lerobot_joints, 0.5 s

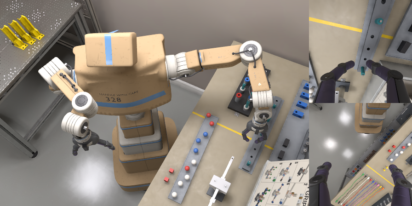R joints 157 -10 -146 67 -65 84 60, 388 -131 1257, 0 0 -100, 0 100 0, 126, tips 0 -74 146, 0 74 147. L joints -15 107 2 97 -63 15 -8, 330 563 959, 18 -6 -98, 38 92 1, 25, tips 0 20 146, 0 -21 146. Torso joints 517. Base. Camera 851 145 2365, -50 -1 -87, 12 99 -8
{"right_j1.pos": 157.4, "right_j2.pos": -10.3, "right_j3.pos": -145.9, "right_j4.pos": 67.2, "right_j5.pos": -64.8, "right_j6.pos": 84.3, "right_j7.pos": 60.4, "right_grip.pos": 100, "right_thumb_x.pos": 0.0, "right_thumb_y.pos": -74.4, "right_thumb_z.pos": 146.1, "right_index_x.pos": 0.0, "right_index_y.pos": 73.6, "right_index_z.pos": 146.7, "left_j1.pos": -14.8, "left_j2.pos": 107.0, "left_j3.pos": 2.4, "left_j4.pos": 97.0, "left_j5.pos": -62.9, "left_j6.pos": 15.3, "left_j7.pos": -7.8, "left_grip.pos": 20, "left_thumb_x.pos": 0.0, "left_thumb_y.pos": 20.5, "left_thumb_z.pos": 145.6, "left_index_x.pos": 0.0, "left_index_y.pos": -20.8, "left_index_z.pos": 146.2, "t1.pos": 516.7, "forward.pos": 0.0, "left.pos": 0.0, "turn_left.pos": 0.0}

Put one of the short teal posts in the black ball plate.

{"right_j1.pos": 157.4, "right_j2.pos": -10.3, "right_j3.pos": -145.7, "right_j4.pos": 67.3, "right_j5.pos": -64.9, "right_j6.pos": 84.2, "right_j7.pos": 60.5, "right_grip.pos": 100, "right_thumb_x.pos": 0.0, "right_thumb_y.pos": -74.4, "right_thumb_z.pos": 146.1, "right_index_x.pos": 0.0, "right_index_y.pos": 73.6, "right_index_z.pos": 146.8, "left_j1.pos": -43.3, "left_j2.pos": 117.8, "left_j3.pos": 17.8, "left_j4.pos": 87.8, "left_j5.pos": -44.6, "left_j6.pos": 20.1, "left_j7.pos": 4.3, "left_grip.pos": 20, "left_thumb_x.pos": 0.0, "left_thumb_y.pos": 20.5, "left_thumb_z.pos": 145.6, "left_index_x.pos": 0.0, "left_index_y.pos": -20.9, "left_index_z.pos": 146.2, "t1.pos": 517.0, "forward.pos": 0.0, "left.pos": 0.0, "turn_left.pos": 0.0}
